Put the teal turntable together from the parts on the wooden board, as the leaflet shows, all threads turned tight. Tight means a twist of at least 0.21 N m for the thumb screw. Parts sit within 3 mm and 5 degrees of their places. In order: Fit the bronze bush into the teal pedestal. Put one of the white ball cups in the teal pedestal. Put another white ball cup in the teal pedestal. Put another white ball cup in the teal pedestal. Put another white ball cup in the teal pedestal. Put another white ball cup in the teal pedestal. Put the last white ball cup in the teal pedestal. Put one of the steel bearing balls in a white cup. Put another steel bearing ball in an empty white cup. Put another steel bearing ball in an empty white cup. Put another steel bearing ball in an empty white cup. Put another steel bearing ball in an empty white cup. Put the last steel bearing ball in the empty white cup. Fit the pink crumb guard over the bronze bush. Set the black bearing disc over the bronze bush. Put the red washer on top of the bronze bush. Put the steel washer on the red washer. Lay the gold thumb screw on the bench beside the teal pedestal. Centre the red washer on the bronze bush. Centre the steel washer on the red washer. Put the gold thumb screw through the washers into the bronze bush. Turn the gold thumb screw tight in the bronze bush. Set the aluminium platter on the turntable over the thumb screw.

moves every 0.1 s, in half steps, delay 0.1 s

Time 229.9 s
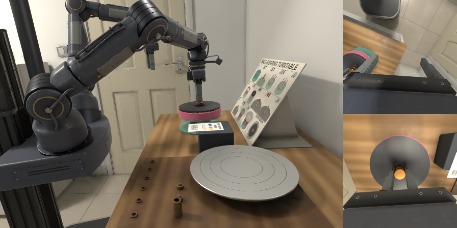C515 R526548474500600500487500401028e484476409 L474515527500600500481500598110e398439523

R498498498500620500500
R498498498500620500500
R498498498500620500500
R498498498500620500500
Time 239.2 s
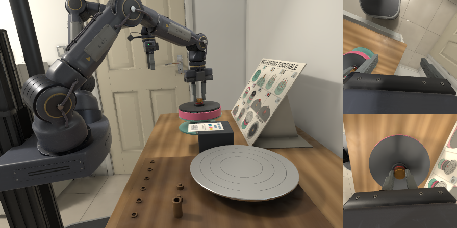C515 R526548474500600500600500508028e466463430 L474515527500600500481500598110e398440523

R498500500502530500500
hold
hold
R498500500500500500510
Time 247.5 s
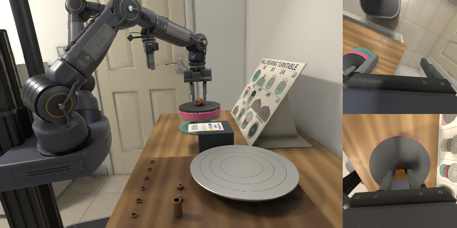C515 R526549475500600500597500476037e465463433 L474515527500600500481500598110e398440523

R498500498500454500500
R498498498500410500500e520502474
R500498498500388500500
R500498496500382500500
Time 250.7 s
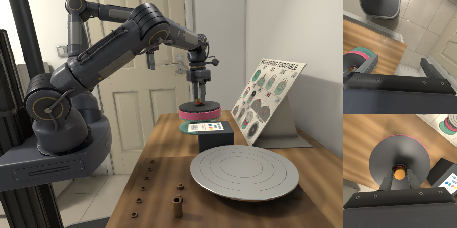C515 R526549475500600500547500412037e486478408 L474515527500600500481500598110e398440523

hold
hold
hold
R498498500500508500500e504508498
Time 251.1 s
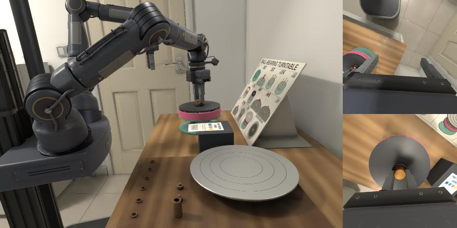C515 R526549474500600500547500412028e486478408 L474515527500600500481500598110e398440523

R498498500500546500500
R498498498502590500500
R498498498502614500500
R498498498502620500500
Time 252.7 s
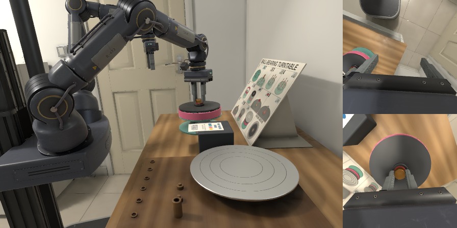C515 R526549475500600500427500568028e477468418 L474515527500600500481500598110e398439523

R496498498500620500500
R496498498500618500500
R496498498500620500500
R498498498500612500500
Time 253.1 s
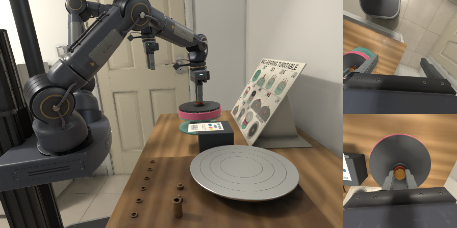C515 R526549474500600500502500600028e473465422 L474515527500600500481500598110e398439523

R500500498500576500500
hold
R500502498500508500500
hold
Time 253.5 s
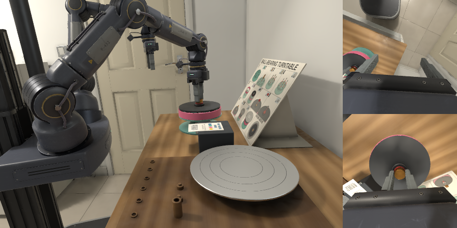C515 R526549475500600500552500585027e471464425 L474515527500600500481500598110e398439523

hold
R498502498500544500500
R498502498500580500500
R498502498500568500500
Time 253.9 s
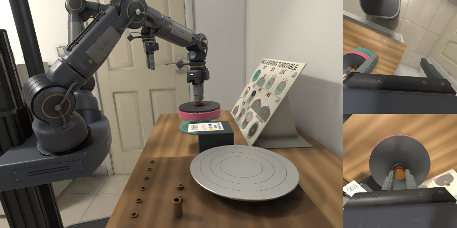C515 R526549475500600500561500579028e470464426 L474515527500600500481500598110e398439523

hold
hold
hold
R498504498500502500517
hold
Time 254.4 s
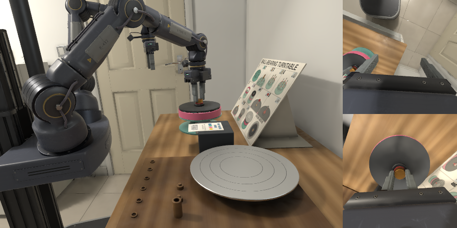C515 R526548475500600500581500558027e469464427 L474515527500600500481500598110e398439523

hold
hold
hold
hold
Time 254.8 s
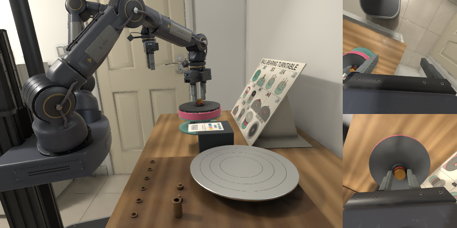C515 R526549475500600500582500558044e469464427 L474515527500600500481500598110e398440523

R498488498
R498472498e500494490
R496452486498496500486
R490436466494490500500
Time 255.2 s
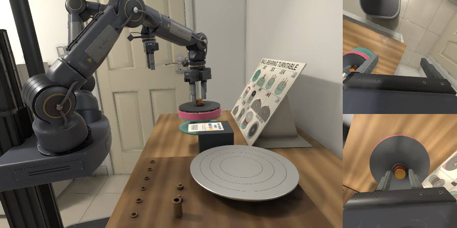C515 R526547475500600500582500558044e469463427 L474515527500600500481500598110e398439523

R485438450488482500500
R483456444480474500500
R483476444476470502500
R483484444474468502500
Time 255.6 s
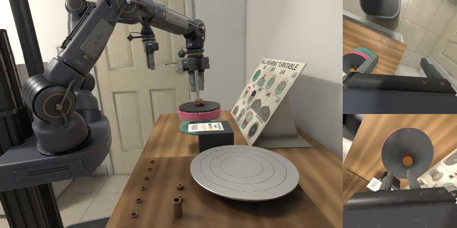C515 R524536466501600492574505567030e465457422 L474515527500600500481500598110e398439523

R483490440474468500500
R485494440476468500500
R485498440476468502500
R485502440476468502500
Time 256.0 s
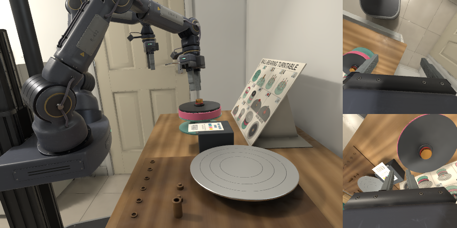C515 R520534453505596473555520581030e460453420 L474515527500600500481500598110e398439523

R485506442476468500500
R485508442476468500500
R485510444474468500500
R487510446476468502500
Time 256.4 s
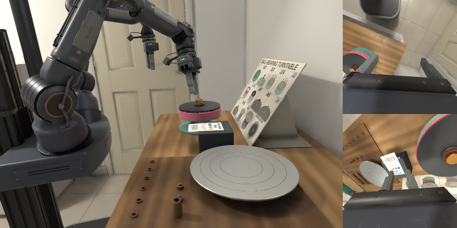C515 R518535443511591461538532587030e457450418 L474515527500600500481500598110e398439523

R489512446476468502500
R489512446476468500500
R487514448476468500500
R487514446476468500500
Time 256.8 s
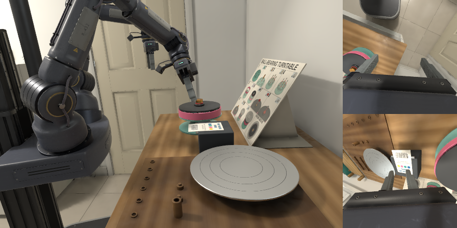C515 R516538432521583449518548586030e454448416 L474515527500600500481500598110e398439523

R487514448476470500500
R487516448476468502500
R489518450476468502500
R489520450476468500500
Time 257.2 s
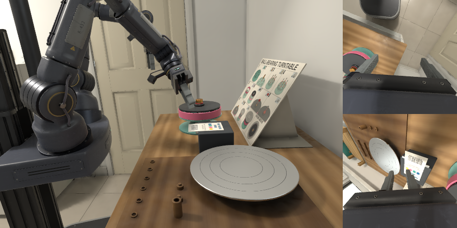C515 R513541420535573441496564577030e451445414 L474515527500600500481500598110e398439523

R489520454476468500500
R489522454476468500500
R491522454476468502500
R491524454476468502500
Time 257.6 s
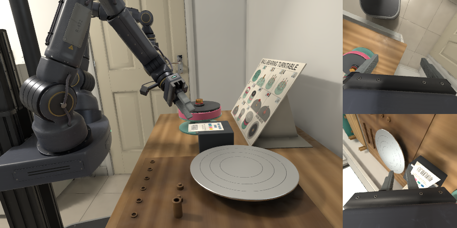C515 R512545411547564439482575564030e450445415 L474515527500600500481500598110e398439523

R491526458476468500500e512510512
R489528460476468500500e518516518
R489530456476470500500
R489534450478472500500
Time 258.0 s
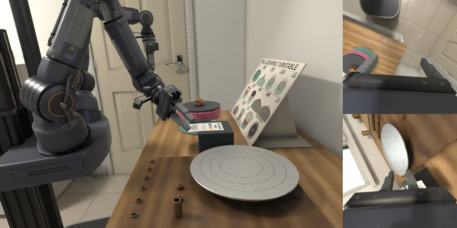C515 R510552402562552442468585542030e453448419 L474515527500600500481500598110e398440523

R487536452484478500500
R487532460492488500500
R490520472
hold
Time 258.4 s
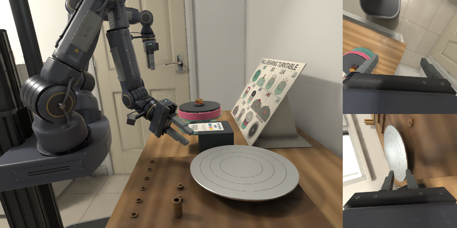C515 R507559393570547446463588529030e460454423 L474515527500600500481500598110e398440523

R498500496
hold
hold
R502512496
R508528490
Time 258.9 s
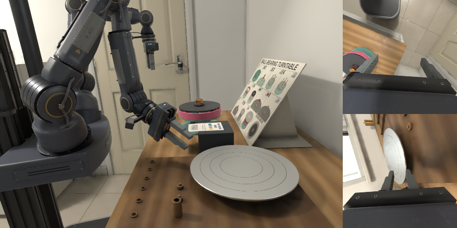C515 R507559392570547446463588529030e460454423 L474515527500600500481500598110e398440523

R520542482
R532546474
R540536465
R545520461
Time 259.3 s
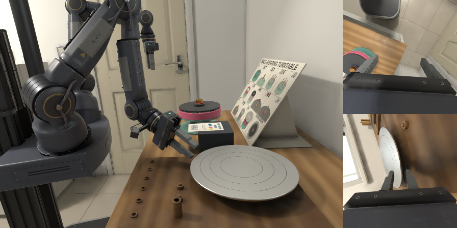C515 R511567389570547446463588529030e468461424 L474515527500600500481500598110e398440523

R540508465
R528504476
R512500488
hold
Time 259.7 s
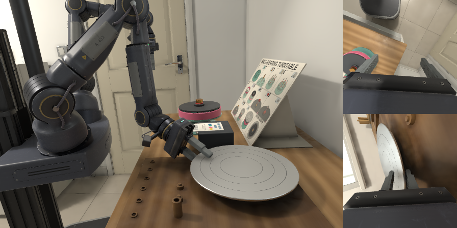C515 R520570382570547446463588529030e474465419 L474515527500600500481500598110e398440523

hold
R498498500500500500470
hold
hold
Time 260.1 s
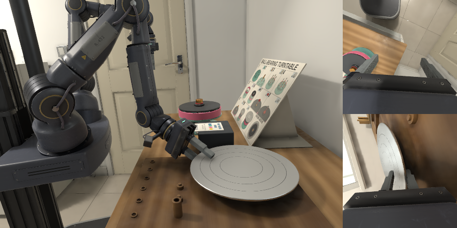C515 R520570382570547446463588529028e473465419 L474515527500600500481500598110e398440523

R498500498
R496508498502498504500
R498500498496500498500e502510516
R498490498490500488500e506522532
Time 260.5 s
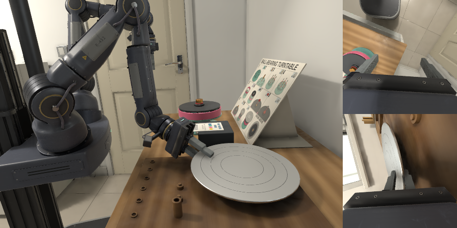C515 R520568381572541444467591526019e474466421 L474515527500600500481500598110e398439523

R498484500486500484500
R496482500486500484500
R496476500486500482500
R494470500484500482500
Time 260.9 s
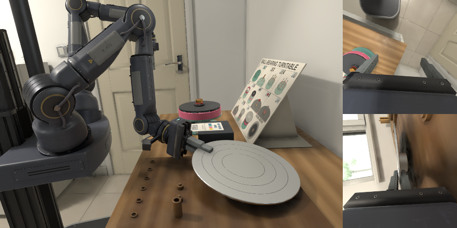C515 R521563381578519440485598511005e476475432 L474515527500600500481500598110e398439523

R496454500482500478500
R498444500482500476500
R492452508486500482500
R482464520
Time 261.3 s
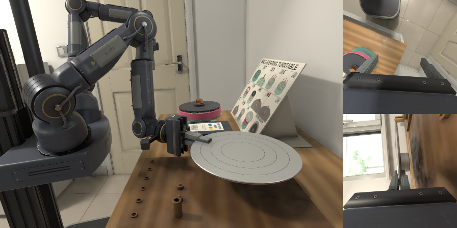C515 R520555381579504439497600502005e475477435 L474515527500600500481500598110e398439523

R463460538494498492500
R449450555
R445442571496496494500
R445440583496494494500
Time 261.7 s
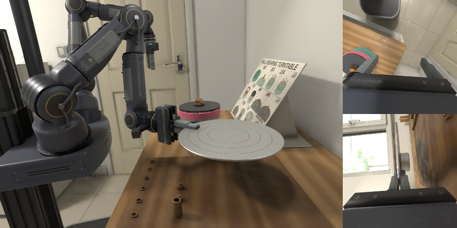C515 R512547390579502439498600501005e468471439 L474515527500600500481500598110e398439523

R453444595496494494500
R463452604496494494500
R477462612496494494500
R486472618496494494500
